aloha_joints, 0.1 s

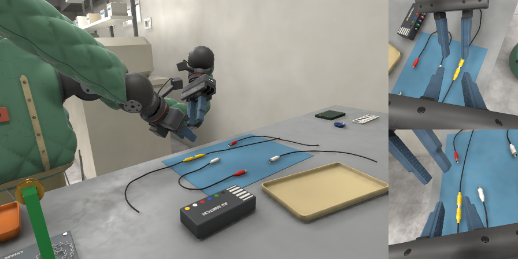R joints 128 -2 -123 112 -11 6 -52, 525 355 901, -8 72 -69, 99 11 0, 32. L joints -6 61 33 139 96 -87 130, 501 409 932, 41 -51 -76, -90 -11 -42, 32. Torso joints 487. Camera 1056 -42 1135, -74 59 -31, 64 77 -5
[-0.111, 1.066, 0.572, 2.428, 1.670, -1.525, 2.269, 0.29, 2.232, -0.027, -2.140, 1.958, -0.188, 0.097, -0.904, 0.29, 0.487]

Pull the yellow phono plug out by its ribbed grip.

[-0.111, 1.066, 0.573, 2.428, 1.671, -1.525, 2.269, 0.29, 2.249, -0.058, -2.174, 1.984, -0.158, 0.005, -0.865, 0.29, 0.487]
